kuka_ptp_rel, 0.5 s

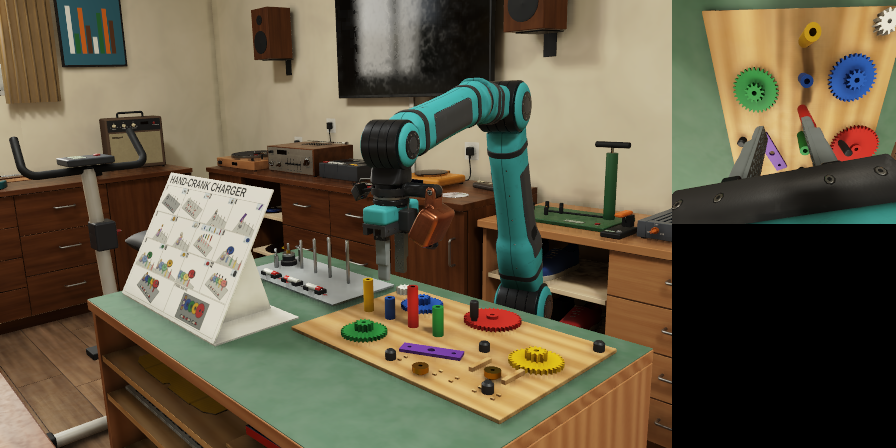R joints -19 14 85 0 82 -86, 759 238 123, 0 -1 -100, -97 -26 0, 44. Camera 1467 1043 446, -58 -79 -22, -80 60 -4

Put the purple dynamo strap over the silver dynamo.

PTP_REL {A1 -5.23, A2 5.28, A3 -0.93, A4 0.10, A5 -4.73, A6 -3.26}
